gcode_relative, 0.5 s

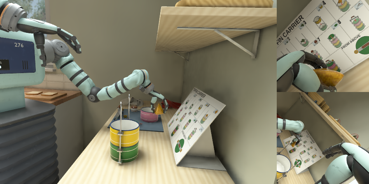R 382 -27 1267, 27 32 -91, 58 70 42, 81, tips 13 -10 103, 20 89 104, 5 90 105. L 561 400 1017, 6 -3 -100, -87 -49 -4, 42, tips 13 -12 104, 20 -67 105, 5 -68 105. Base. Camera 768 -348 1259, -39 90 -19, 91 41 4

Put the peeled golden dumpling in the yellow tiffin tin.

T1 G91 G1 X-0.1 Y-0.3 Z0.0
T2 G91 G1 X-9.6 Y-101.4 Z30.2 A1.6 B-1.1 C-20.6 S27.0
